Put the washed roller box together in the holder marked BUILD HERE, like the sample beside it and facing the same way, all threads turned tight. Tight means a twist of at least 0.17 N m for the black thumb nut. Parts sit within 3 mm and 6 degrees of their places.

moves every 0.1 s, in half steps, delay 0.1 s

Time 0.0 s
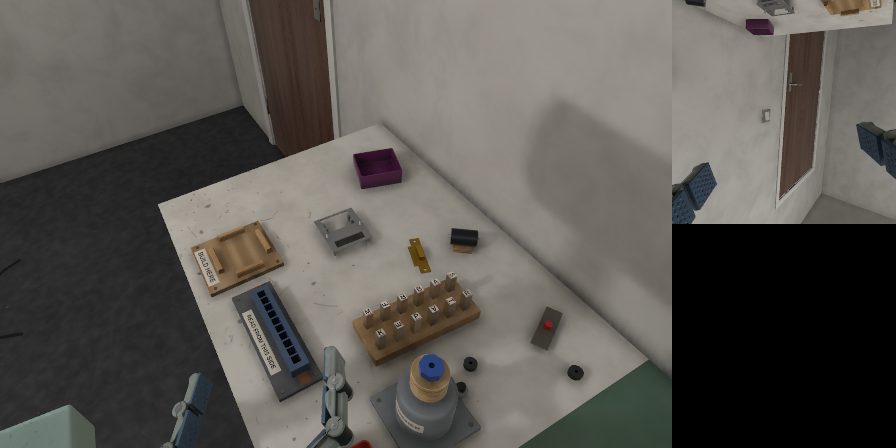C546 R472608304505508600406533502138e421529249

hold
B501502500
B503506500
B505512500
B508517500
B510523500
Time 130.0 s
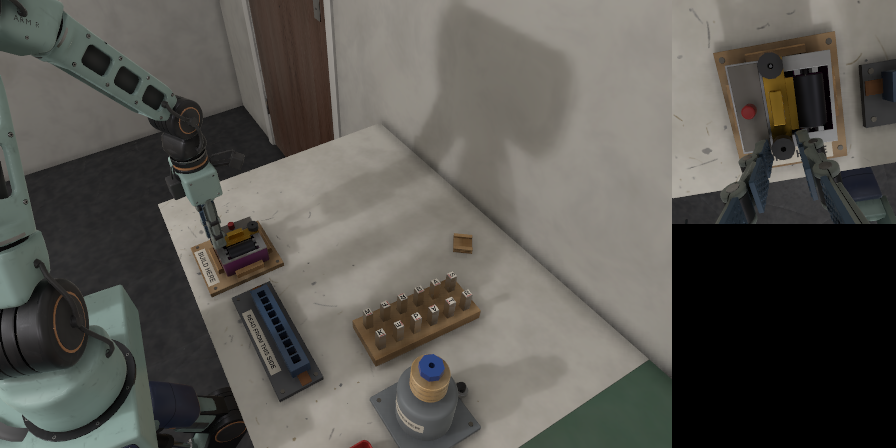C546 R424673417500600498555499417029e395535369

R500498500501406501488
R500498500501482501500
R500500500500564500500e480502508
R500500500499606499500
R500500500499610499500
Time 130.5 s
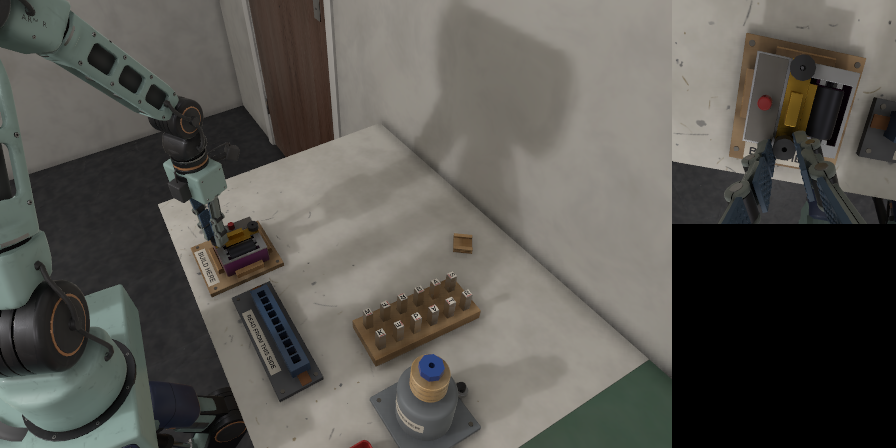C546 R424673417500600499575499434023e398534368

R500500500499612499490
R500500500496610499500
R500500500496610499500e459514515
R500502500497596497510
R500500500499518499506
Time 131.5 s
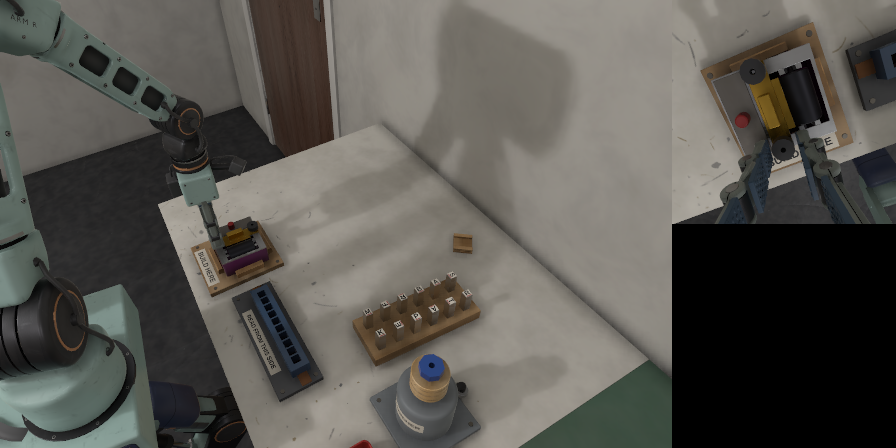C546 R424673417500600499546499411029e394535369

R500498500501388501500
R500498500501406501487e517496494
R500500500500482500500
R499502499499564499500
R500502500499604499500
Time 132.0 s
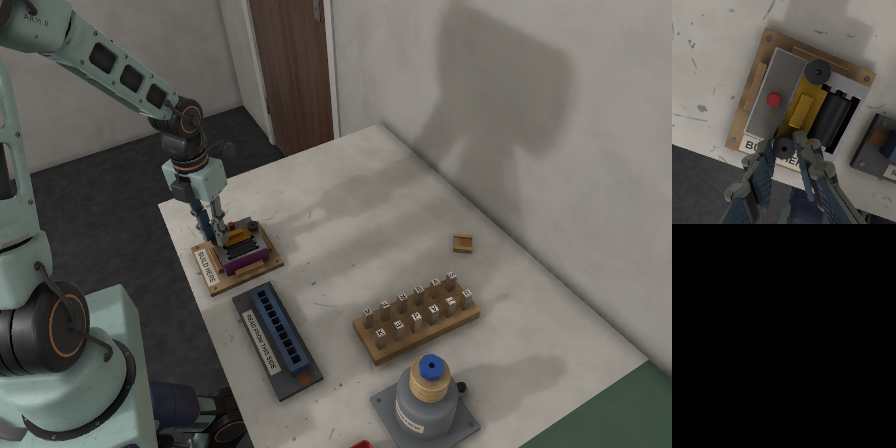C546 R424673417500600499587500451023e399534368

R500502500499612499500
R500502500499612499500
R500502500497612497490e462510513
R500502500497610497500
R499502501499596499510
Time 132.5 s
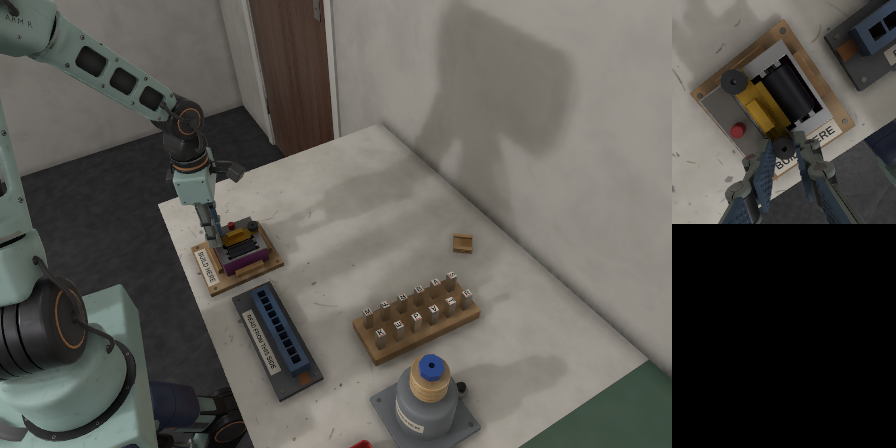C546 R425673417500600498501498400022e391536370

R499502501500518500507
R500500500500434500500
R503498500501396501500
R500498500501388501500e530492490
R500500500501390501500
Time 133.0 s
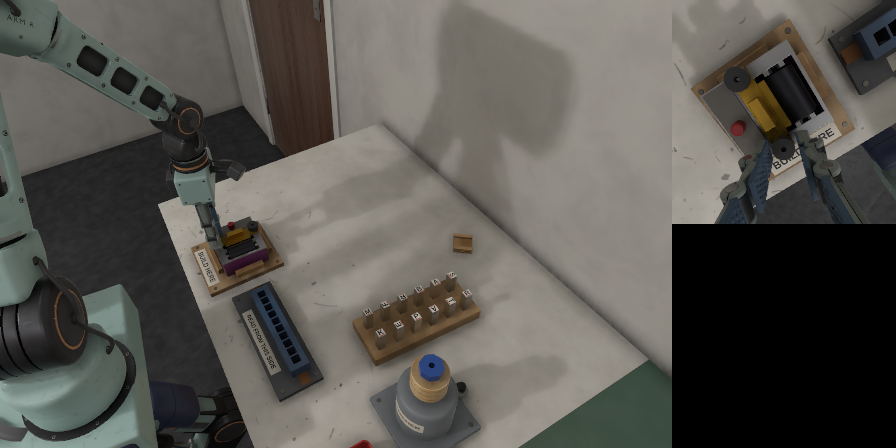C546 R425673417500600498527498404029e392536370

R500500500501392501500
R501500499501400501500
R500500500501412501500
R500500500500448503500
hold
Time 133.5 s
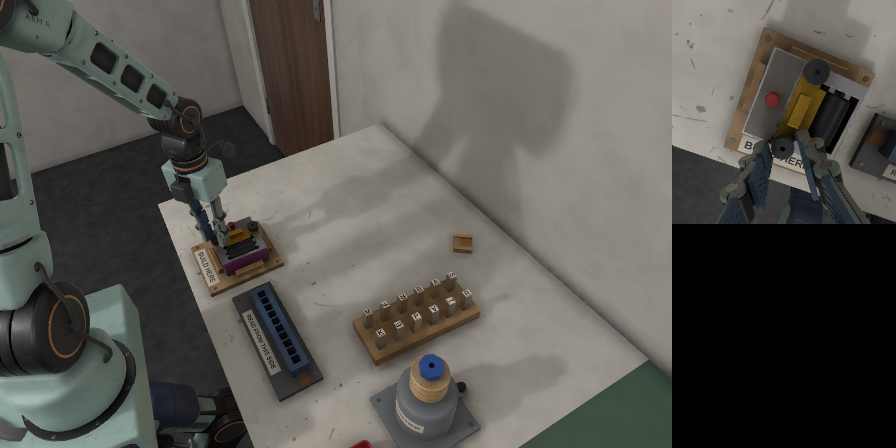C546 R424673417500600499592499462029e400534368

R500500500500498500500
hold
R500500500500508500487
R500500500500546500500e482504504
R500500500499584499500
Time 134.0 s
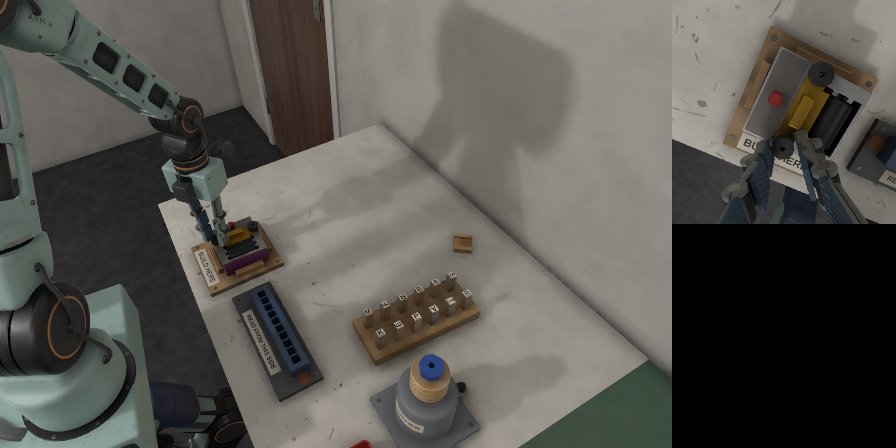C546 R424673417499600498591500459023e400534368

R500500500497602497500
R500500500499604499500
R500500500499604499492
R499500501497606497500
R499502501497606497500e460510514
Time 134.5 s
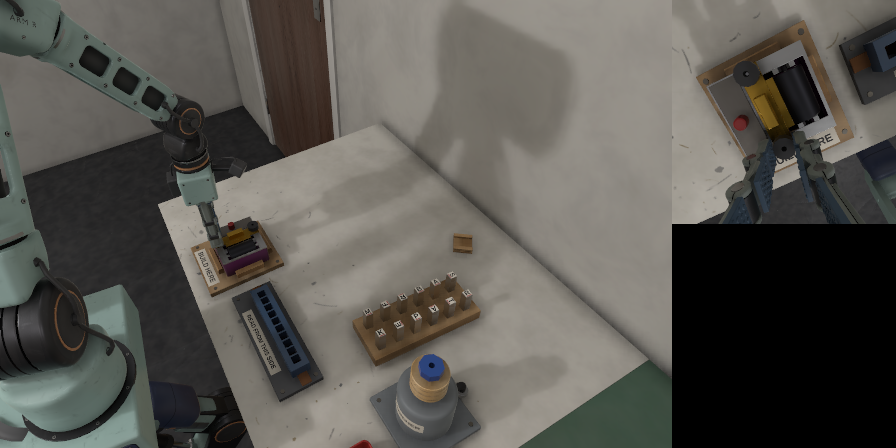C546 R424673417499600499518499402022e393536369

R500502500499590499510
R500500500499516499507
R500500500500434500500
R501500501501394501500
R501500499501390501500
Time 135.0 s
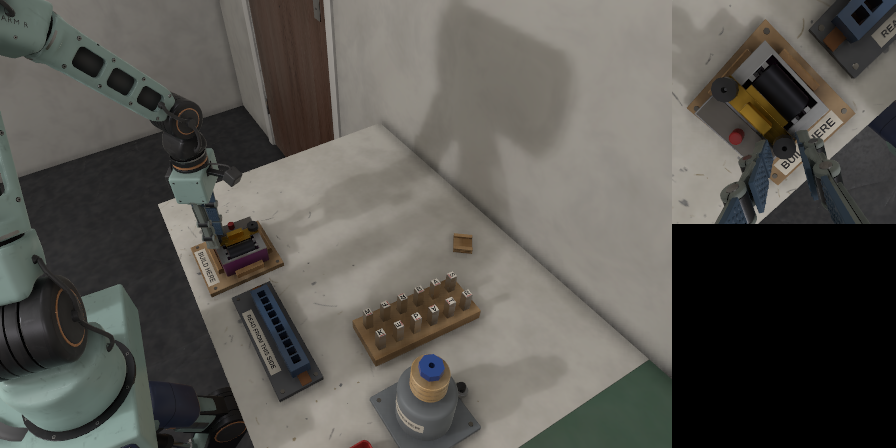C546 R424673417500600498506498400029e390536371

R500500500501390501500
R500500500501388501500e525494492
R500498500501390501500
R500498500501404501487
R501500499501480501500
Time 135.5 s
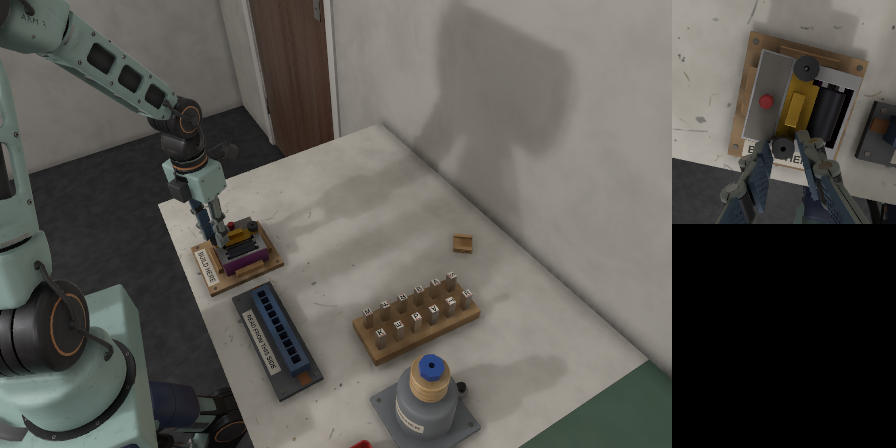C546 R424673417500600499589499454029e398534368

R500502500499564501500
R500502500497604500500
R500502500497614497500e462508513
R500502500497614497500
R499502501497612497490
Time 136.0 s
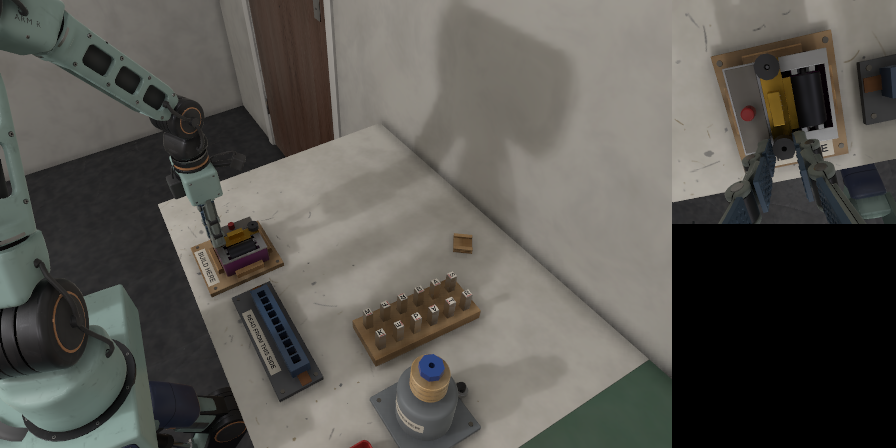C546 R424673417499600499542499409023e395535369

R499502501497610497500
R499502501499598499510
R500502500500520500506e489504506
R500502500500436500500
R500500500501396501500
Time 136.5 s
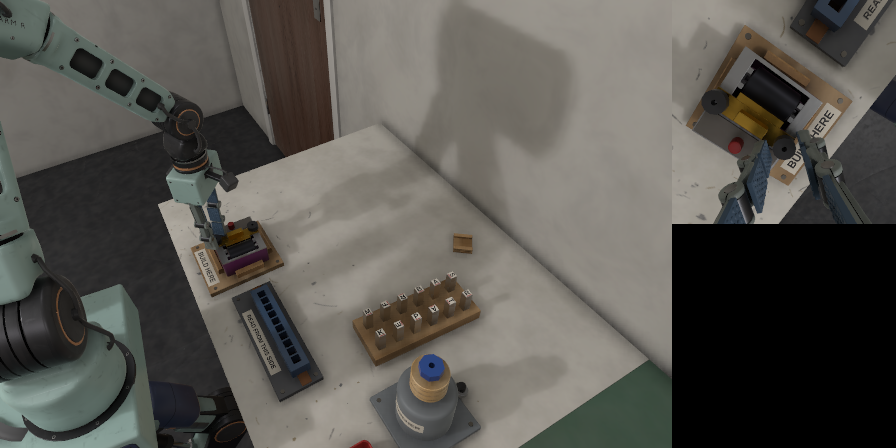C546 R424673417500600499486498401030e388537371

R500498500501388501500
R503498500501388501500
R500498500501390501500
R500500500501388501500
R500500500501404501488
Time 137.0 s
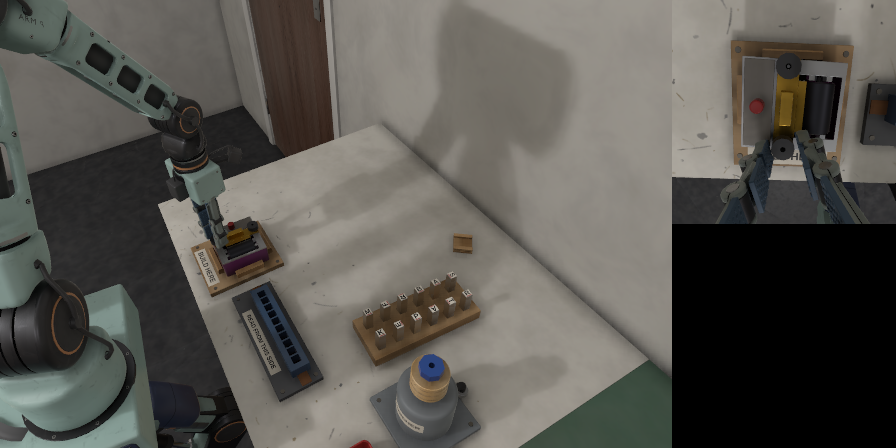C546 R424673417500600499578499438029e397535368

R500500500499484501500
R500500500499566501500e479504507
R500500500499604499500
R500500500500610497500
R500500500497610497500
